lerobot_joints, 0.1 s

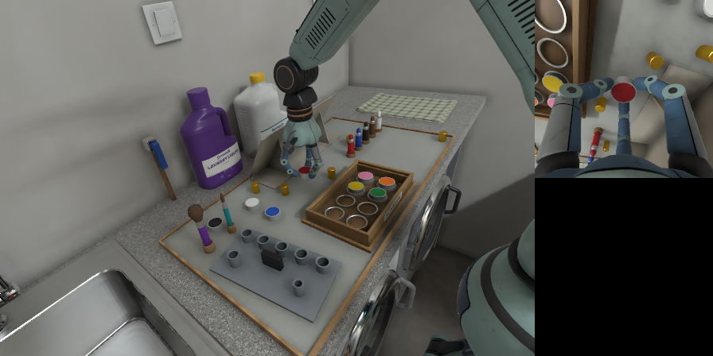R joints 4 24 104 0 46 10, 475 -30 74, 0 0 -100, 97 -23 0, 33, tips 0 -25 146, 21 12 146, -20 12 146. Torso joints 296. Base. Camera 96 469 475, 61 -58 -55, -75 -65 -15
{"j1.pos": 3.5, "j2.pos": 23.5, "j3.pos": 104.0, "j4.pos": 0.3, "j5.pos": 46.1, "j6.pos": 9.5, "grip.pos": 23, "thumb_x.pos": 0.0, "thumb_y.pos": -25.1, "thumb_z.pos": 146.1, "index_x.pos": 21.3, "index_y.pos": 12.1, "index_z.pos": 146.2, "middle_x.pos": -20.4, "middle_y.pos": 12.1, "middle_z.pos": 146.3, "t1.pos": 295.7, "forward.pos": 0.0, "left.pos": 0.0, "turn_left.pos": 0.0}

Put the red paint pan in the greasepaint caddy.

{"j1.pos": 3.7, "j2.pos": 16.4, "j3.pos": 114.1, "j4.pos": 0.9, "j5.pos": 43.4, "j6.pos": -0.1, "grip.pos": 13, "thumb_x.pos": 0.0, "thumb_y.pos": -16.6, "thumb_z.pos": 143.0, "index_x.pos": 10.7, "index_y.pos": 6.7, "index_z.pos": 141.7, "middle_x.pos": -10.4, "middle_y.pos": 6.1, "middle_z.pos": 142.3, "t1.pos": 295.7, "forward.pos": 0.0, "left.pos": 0.0, "turn_left.pos": 0.0}
